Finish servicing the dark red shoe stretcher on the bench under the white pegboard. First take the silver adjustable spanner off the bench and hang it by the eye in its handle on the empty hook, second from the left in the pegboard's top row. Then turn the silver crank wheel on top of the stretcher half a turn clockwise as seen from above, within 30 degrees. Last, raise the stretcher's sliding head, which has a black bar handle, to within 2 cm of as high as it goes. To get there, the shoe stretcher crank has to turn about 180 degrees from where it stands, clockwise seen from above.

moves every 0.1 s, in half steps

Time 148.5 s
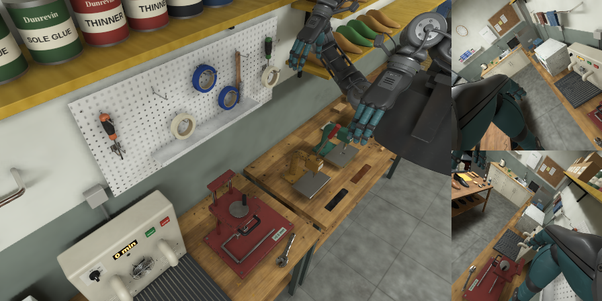C543 R562612479500600500427500432096t515488623i521606624m504606625r487607622e591628559 L577612390499600500573500569096t515512623i521394624m504394625r487393622e668599364

hold
R500504500 L500504500
R500516500e500516500 L500516500e500516500
R500534500e500534500 L500534500e500534500
R500550500e499548502 L500550500e498548499
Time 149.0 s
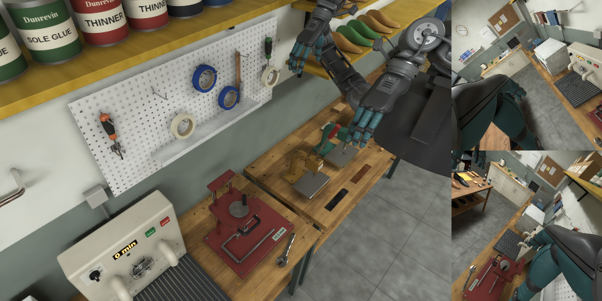C543 R562616479500600500427500432096t515488623i521606624m504606625r487607622e591631559 L577615390499600500573500569096t515512623i521394624m504394625r487393622e668602364

R500554500e494554501 L500554500e501548496
R500552500e494552501 L500552500e501546496
R500546500e499546502 L500546500e501544498
R500540500e503540500 L500542500e500542500
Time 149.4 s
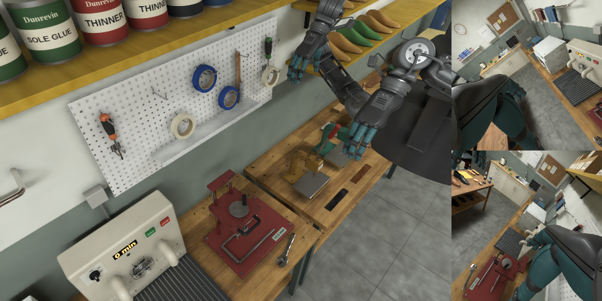C543 R562626479500600500427500432096t515488623i521606624m504606625r487607622e590641559 L577626390499600500573500569096t515512623i521394624m504394625r487393622e669612363

R500540500e501540498 L500540500e500542500
R500542500e500542500 L500542500e500542500
R500542500e500542500 L500540500e499542502
R500536500e504536498 L500536500e499542504
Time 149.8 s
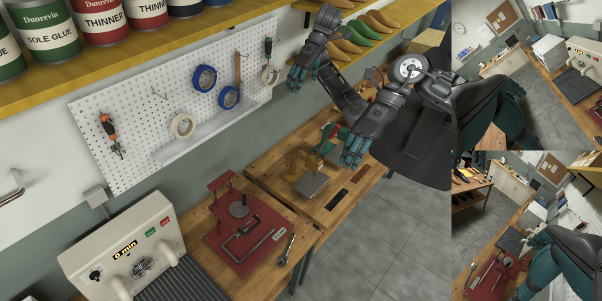C543 R562635479500600500427500432096t515488623i521606624m504606625r487607622e590650559 L577634390499600500573500569096t515512623i521394624m504394625r487393622e668620363

R500522500e507522498 L500522500e500532507
hold
R500500500
hold
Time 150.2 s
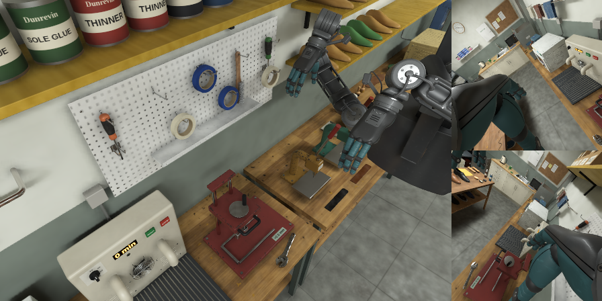C543 R562637479500600500427500432096t515488623i521606624m504606625r487607622e591653559 L577637390499600500573500569096t515512623i521394624m504394625r487393622e668624364

hold
hold
B501500499
L500500500 B507500492
B520500480
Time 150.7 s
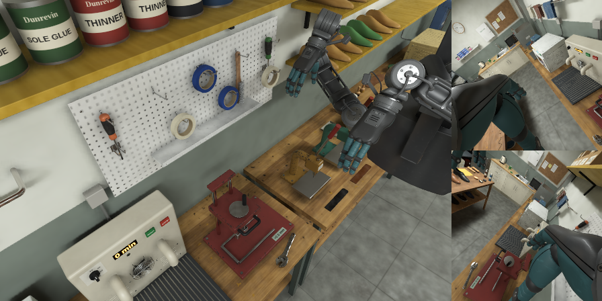C543 R562637479500600500427500432096t515488623i521606624m504606625r487607622e591653559 L577637390499600500573500568096t515512623i521394624m504394625r487393622e667624363

B535500464
B548501451
B558503440
B564506434
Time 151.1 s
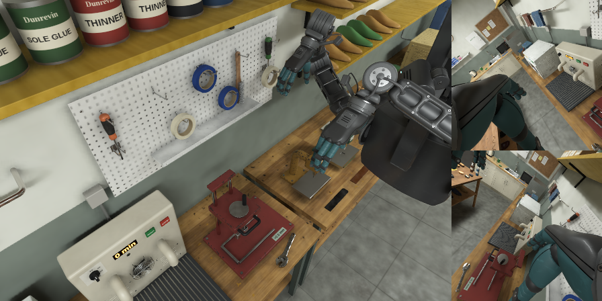C543 R553638481500600500419500442096t515488623i521606624m504606625r487607622e592653556 L557637391499600500581500559096t515512623i521394624m504394625r487393622e644624353

B566509432
B562511435
B555512441
B545513450
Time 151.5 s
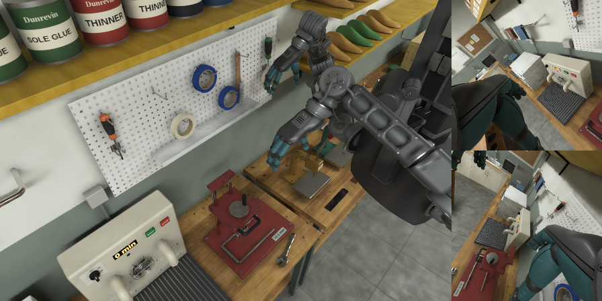C543 R544637482500600500409500457096t515488623i521606624m504606625r487607622e596653549 L531637393499600500590500543096t515512623i521394624m504394625r487393622e609624340

B533511463
B519507479
B506502490
B500500490
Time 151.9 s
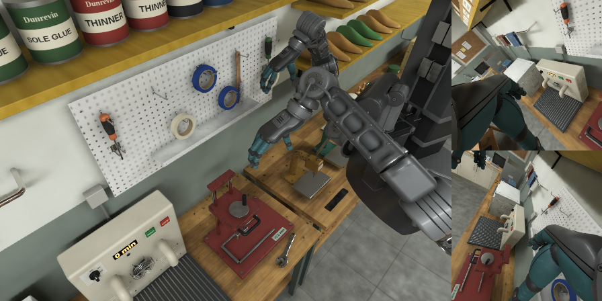C543 R541637482500600500407500464096t515488623i521606624m504606625r487607622e598653545 L522637394499600500593500536096t515512623i521394624m504394625r487393622e596624336

B499499480
B500500467
B500500454
B500500443
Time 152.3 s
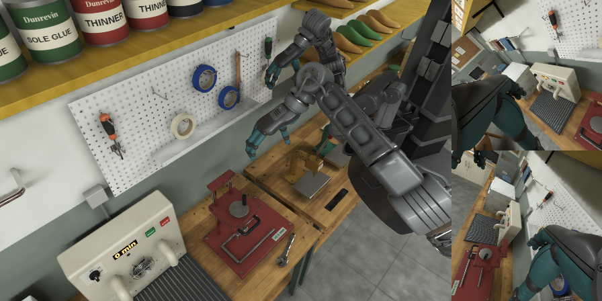C543 R547638490500600500404500472096t515488623i521606624m504606625r487607622e609653548 L521637404499600501596500528096t515512623i521394624m504394625r487393622e590624339

B500500434
B500501427
B500500422
B501500418
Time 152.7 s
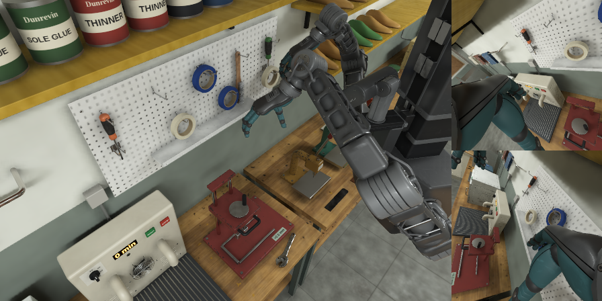C543 R561637504500600500401500489096t515488623i521606624m504606625r487607622e636653551 L520637423500600501599500512096t515512623i521394624m504394625r487393622e576624350

B500500416
B500500416
B500500418
B500500422
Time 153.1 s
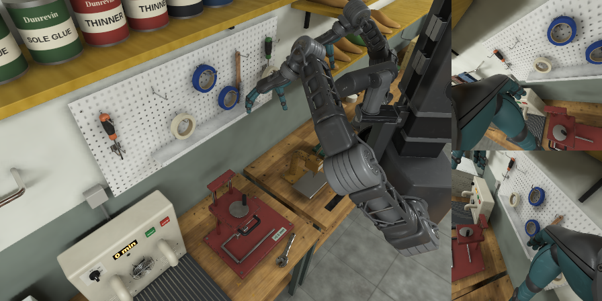C543 R586637520500600500401500515096t515488623i521606624m504606625r487607622e667653547 L526637453500600501599500485096t515512623i521394624m504394625r487393622e562624365

B500500429
B500500437
B500500446
B500500456
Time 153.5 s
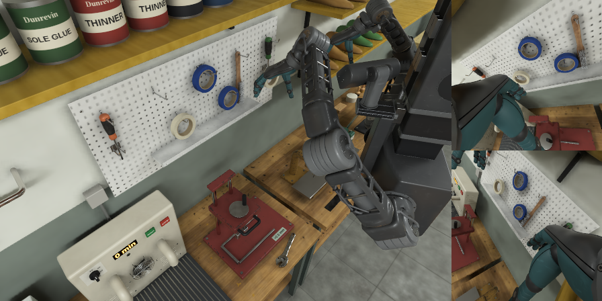C543 R606638527500600500406500533096t515488623i521606624m504606625r487607622e690653539 L534637472500600501595500468096t515512623i521394624m504394625r487393622e554624379

B500500468
B500500481
hold
hold
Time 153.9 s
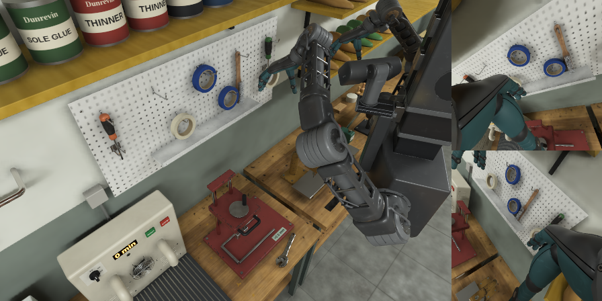C543 R613637529500600500408500539096t515488623i521606624m504606625r487607622e698653535 L538637479500600501592500461096t515512623i521394624m504394625r487393622e551624385

hold
hold
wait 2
Li499500500m500510500r500504501
Li497500500m500534493r500524499
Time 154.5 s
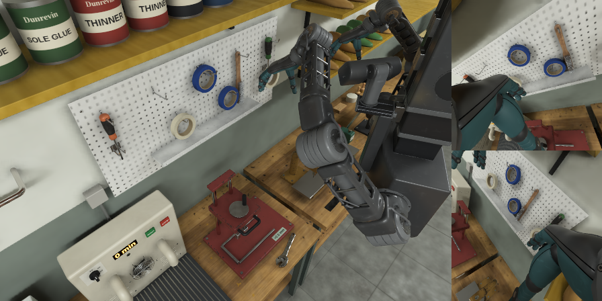C543 R613637529500600500408500539096t515488623i521606624m504606625r487607622e698653535 L538637478500600501592500462096t515512623i521394624m504396625r487394622e551624384

Li495500500m501554471r501557481
Li495500500m502547457r502558455
Lm502525463r503536451
Lm501507481
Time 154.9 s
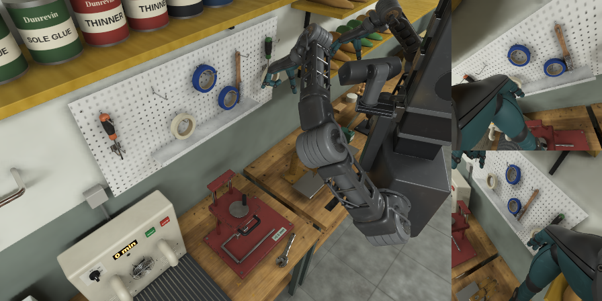C543 R613637529500600500408500539096t515488623i521606624m504606625r487607622e698653535 L538637478500600501592500462072t515512623i515395624m506456581r490460575e551624384

Lm500502493r501501489
Lm500500495r500500495
Lm500500496r500499496
hold
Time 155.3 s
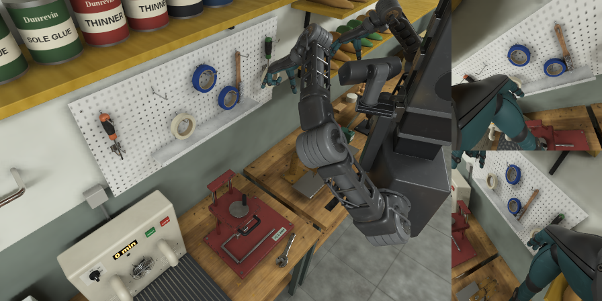C543 R613637529500600500408500539096t515488623i521606624m504606625r487607622e698653535 L538637478500600501592500462072t515512623i515395624m506456575r490460567e551624384

Lt500498501i500504501
L507514508t500488502i500517499
L517532520t500488501i500517497
L529558534500502500500t500488501i500514491
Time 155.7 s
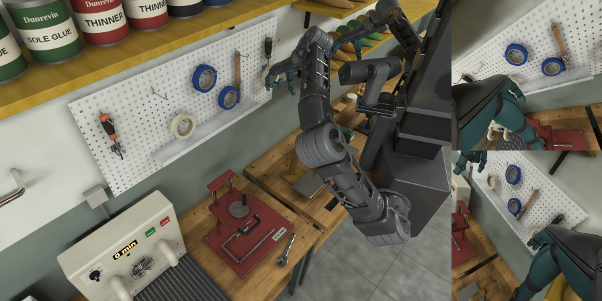C543 R613637529500600500408500539096t515488623i521606624m504606625r487607622e698653535 L540641481500600501592500462053t515502625i515413622m506456574r490460566e551625385

L538578543i501512484
L544594545500502500500i501511487e496518529
L543600542500502500500t500499497i501510493e496518529
L541602533t500495493i500503499e492520527
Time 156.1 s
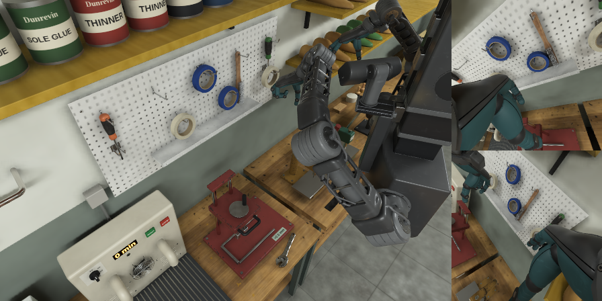C543 R613637529500600500408500539096t515488623i521606624m504606625r487607622e698653535 L548660490500600501592500460039t515496624i516427608m506456574r490460566e550628391

L537606527500502500500t500490485i500503500e489524524
L534608518t500489484e487524520
L532610511500502500500t500490489e486526519
L528610503500502500500t500496499i500502500e484528515
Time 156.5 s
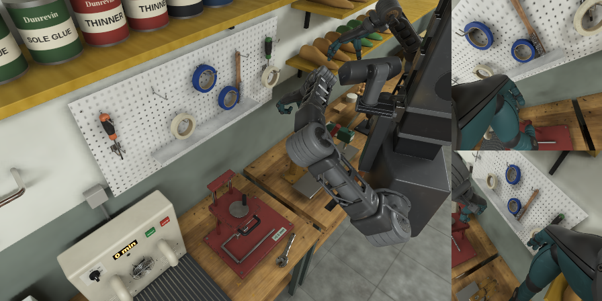C543 R613637529500600500408500539096t515488623i521606624m504606625r487607622e698653535 L555682493500600500591501459025t516482608i517428608m506456574r490460566e548633396

L524614498500504500500t500495501i501508497m500500498r500500498e471546519
L522614491t501498498i500499500m501500500r499500500e461562519
L521612486t501496497i501504498m500500499r500500499e455576517
L518610479t500502498i499496501m500500501
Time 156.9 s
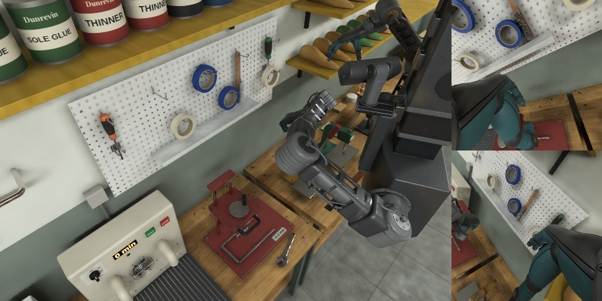C543 R613638529500600500408500539096t515488623i521606624m504606625r487607622e698653535 L559702492499600500591501458020t516479607i517431607m507456573r490460566e541644399

L515610474500502500500t500499499r500500501
L510610470r500500501
L508610466
L507608460498502499500e481536498
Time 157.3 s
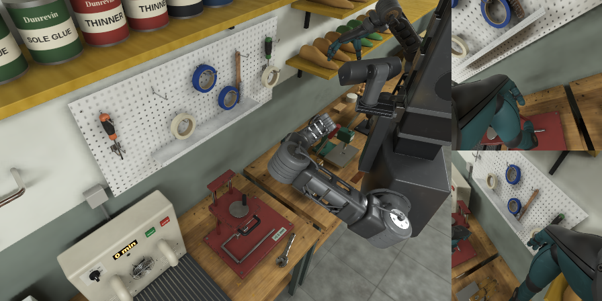C543 R613637529500600500408500539096t515488623i521606624m504606625r487607622e698653535 L561724486499600500590501457020t516478606i517429607m506456574r490460566e536654400

L505606456e482534497
L502606454500502500500e484536495
L501604451e482542494
L501602448e484542495
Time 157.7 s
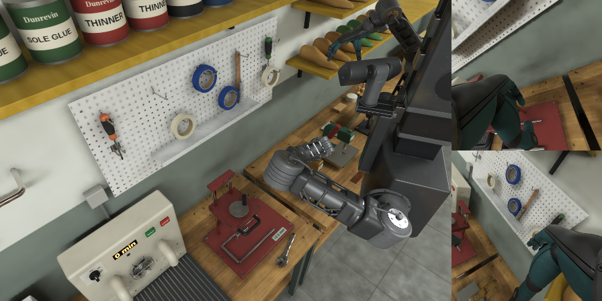C543 R613638529500600500408500539096t515488623i521606624m504606625r487607622e698653535 L562748475500600500590500456020t516478606i517429607m506456574r490460566e533662399

L499602447500502500500e480552493
L498602446e470586477
L497600443e463616460
L496598442e466634442
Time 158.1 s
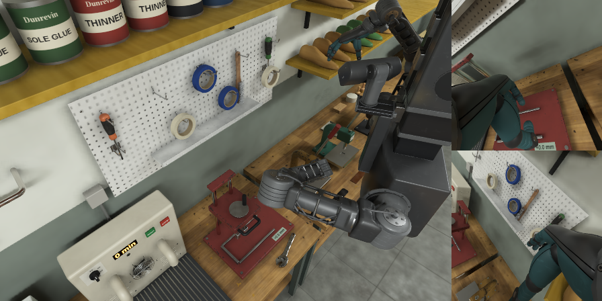C543 R613638529500600500408500539096t515488623i521606624m504606625r487607622e698653535 L562766466500600500589500455020t516478606i517429607m506456574r490460566e527678395

L494596441500502500500e477634430
L492598437e488620426
L493598435
L492596434
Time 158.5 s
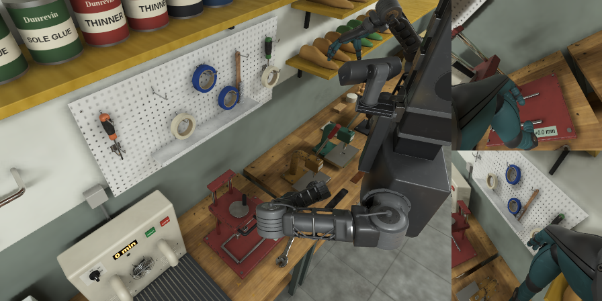C543 R613637529500600500408500539096t515488623i521606624m504606625r487607622e698653535 L560788452500600500589500454020t516478606i517429607m506456574r490460566e524701382

L491594436
L490592433500502500500
L490592433e508560429
L489592432e520578406
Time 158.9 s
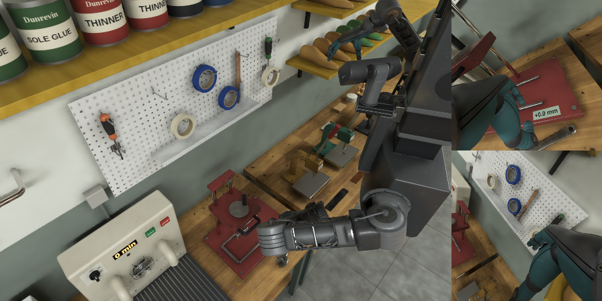C543 R613637529500600500408500539096t515488623i521606624m504606625r487607622e698653535 L558807438500600500588500453020t516478606i517429607m506456574r490460566e525712372

L490590430e533584392
L490578440e537570400
L491562451e538554416
L494538471e526532445
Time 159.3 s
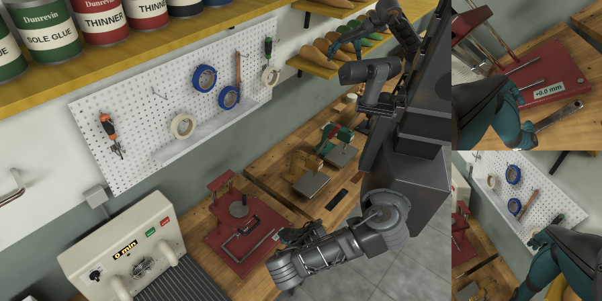C543 R613637529500600500408500539096t515488623i521606624m504606625r487607622e698653535 L556822427500600500588500453020t516478606i517429607m506456574r490460566e533726352

L497516488
hold
hold
hold
L498518499
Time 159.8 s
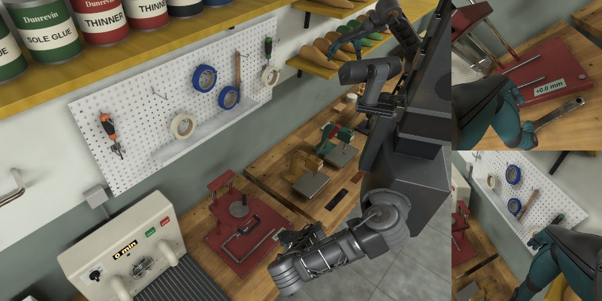C543 R613637529500600500408500539096t515488623i521606624m504606625r487607622e698653535 L556823426499600500588500453020t516478606i517429607m506456574r490460566e534728350

L496538499500502500500
L496552499
L496554499e510520513
L497550500
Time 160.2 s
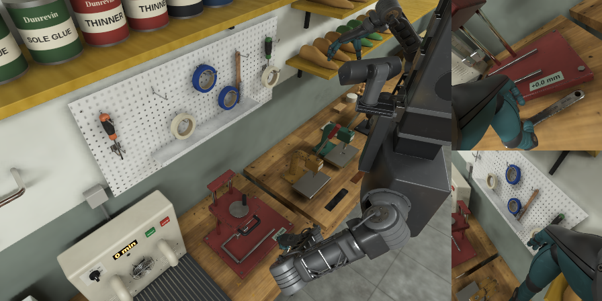C543 R613637529500600500408500539096t515488623i521606624m504606625r487607622e698653535 L555830426499600500588500452020t516478606i517429607m506456574r490460566e537732351

L497544500e518524503
L498534499e522524491
L500528497e520522490
L500524500
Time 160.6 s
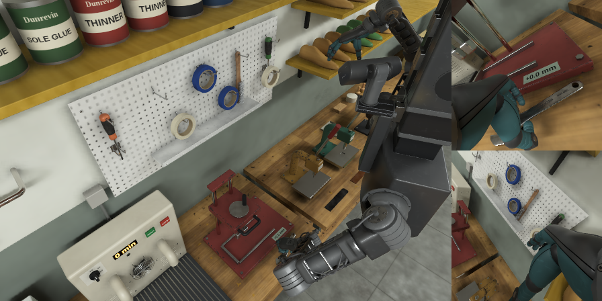C543 R613637529500600500408500539096t515488623i521606624m504606625r487607622e698653535 L555839426500600500588500452020t516478606i517429607m506456574r490460566e540736351

L500522500
L500514500
hold
hold
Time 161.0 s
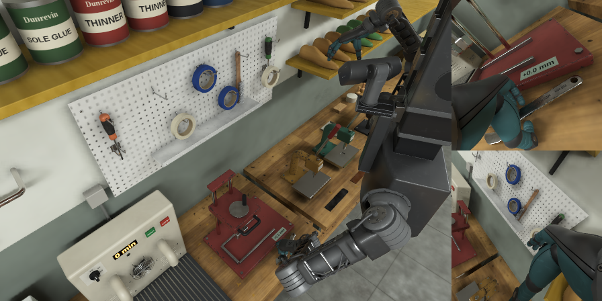C543 R613637529500600500408500539096t515488623i521606624m504606625r487607622e698653535 L555842426499600500588500452020t516478606i517429607m506456574r490460566e542738351

hold
L500502500
L500504500
hold
L500502500
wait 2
L502504501t500499500i500501500
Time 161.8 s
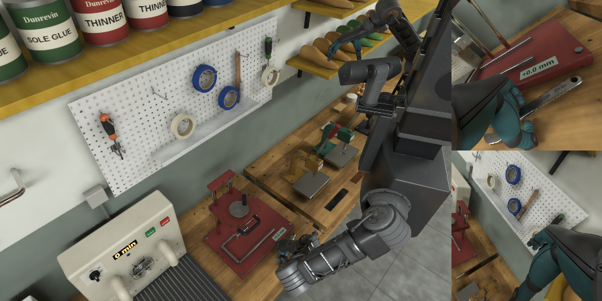C543 R613637529500600500408500539096t515488623i521606624m504606625r487607622e698653535 L555843426499600500588500453020t516478606i517429607m506456574r490460566e542738351

Lt501494499i501505499m500500498r500500498
L502504501t501487496i502512496m500500497r500500497
Lt502480493i503518492m500500497r500500497
Lt502480492i503518491m500500497r500500497
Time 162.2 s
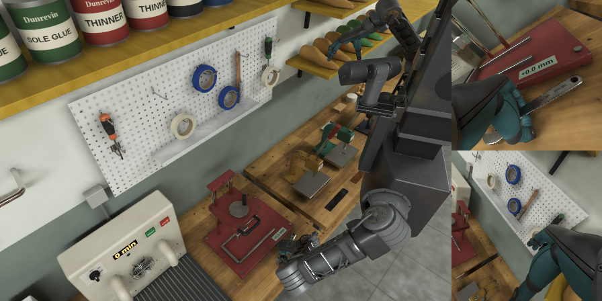C543 R613638529500600500408500539096t515488623i521606624m504606625r487607622e698653535 L555843426500600500588500453005t517467603i518438604m506456571r490460563e542739352

Lt502483493i503516493m500500497r500500497
Lt503483493m500500497r500500497
Lt503483492i503518492m500500497r500500497
L500494500m500500497r500499497
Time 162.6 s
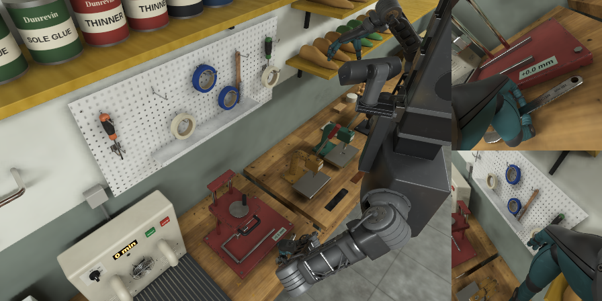C543 R613637529500600500408500539096t515488623i521606624m504606625r487607622e698653535 L555843426499600500588500452004t518466605i519437606m506456567r490460559e542739352

L500486500t502483490i503519490m500500497
L500480500
L497476500i502519488m500499498r500499498
L500470500
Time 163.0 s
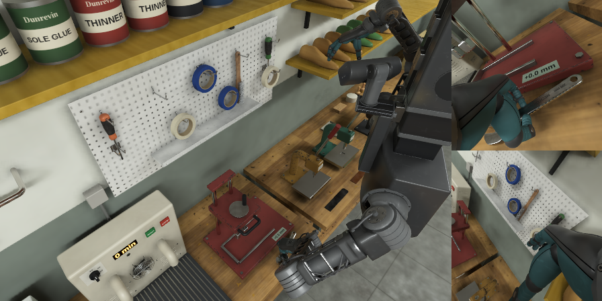C543 R613637529500600500408500539096t515488623i521606624m504606625r487607622e698653535 L555839426500600500588500453005t517466605i519438607m506456564r490458556e541737350

L500466500e486482492
L500464500e485480494
L499466502
L500478500
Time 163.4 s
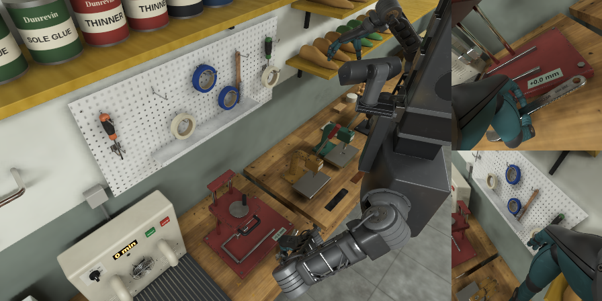C543 R613637529500600500408500539096t515488623i521606624m504606625r487607622e698653535 L555833426500600500588500452005t517466605i520438607m506455563r490458556e539734349

hold
hold
L500498500
hold
L502488507501498498500
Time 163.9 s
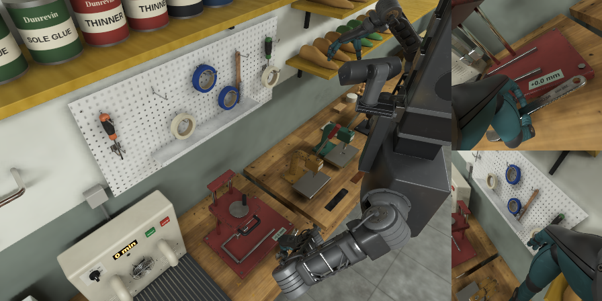C543 R613637529500600500408500539096t515488623i521606624m504606625r487607622e698653535 L555832426500600500588500452005t517466605i520438607m506455563r490458556e538734348

L510470520503494500500
L520444537506490502500e497500518
L528420553509484502500e497502528
L527406560509482502500e497504535
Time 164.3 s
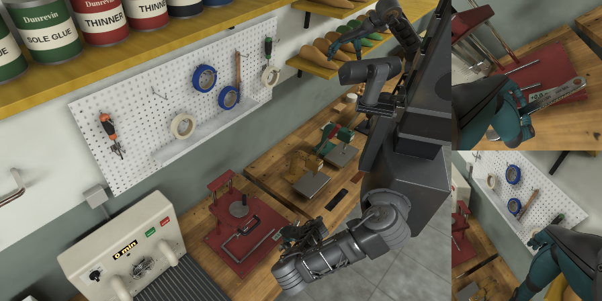C543 R613637529500600500408500539096t515488623i521606624m504606625r487607622e698653535 L559820434499600505592503460005t517466605i520438607m506455563r490458556e538734351

L526400562510480500500t504482490m500500499r500499500e499506539
L523398557509480502500e499506542
L518396556510478503500e501504546
L512394554510478503500e501502548
